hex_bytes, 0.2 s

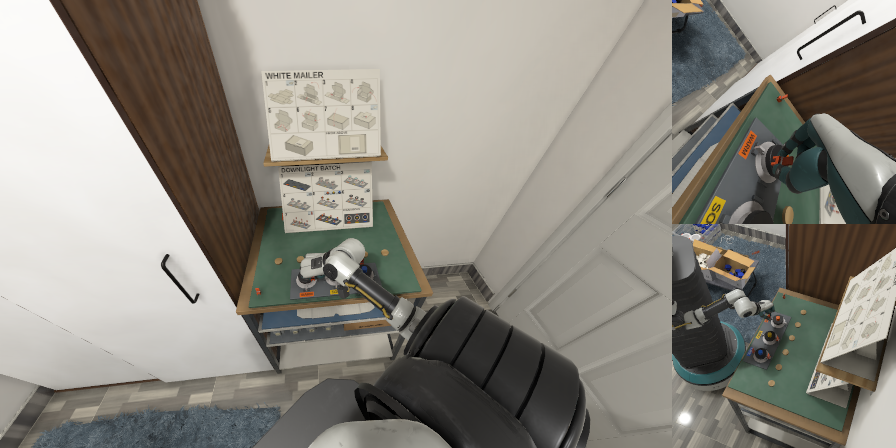R -83 663 456, -8 94 34, -100 -6 -6, 0, tips 15 36 124, 16 58 125, 6 44 65, -9 41 57, -22 41 52. Base. Head -43 42. Camera 753, 0 67 74, 100 0 0

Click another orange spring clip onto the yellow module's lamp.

8075DC8227F77FB7E5FFF8008008008008008008008008007F480A7FB800800800800800800800800
